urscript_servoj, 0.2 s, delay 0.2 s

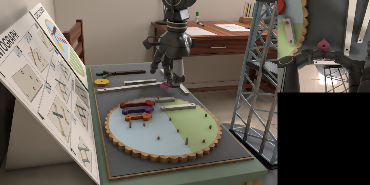R joints -65 90 -47 112 -73 -49 -137, 535 168 803, 0 -5 -100, -9 -99 5, 0, tips 0 -12 158, 30 111 168, 0 9 160, -30 111 168. Torso joints 775. Camera 882 869 1123, -29 -86 -42, -95 31 2
servoj([-1.1369, 1.5779, -0.8180, 1.9531, -1.2692, -0.8470, -2.3938])
rq_move(255)
set_thumb([0.000, -0.012, 0.158])
set_index([0.030, 0.111, 0.168])
set_middle([0.000, 0.009, 0.160])
set_ring([-0.030, 0.111, 0.168])
set_torso([0.775])

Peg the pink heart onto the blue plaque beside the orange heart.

servoj([-1.1435, 1.5268, -0.8285, 1.9990, -1.2195, -0.8442, -2.3242])
set_thumb([0.000, -0.010, 0.157])
set_index([0.030, 0.110, 0.168])
set_middle([0.000, 0.006, 0.158])
set_torso([0.777])
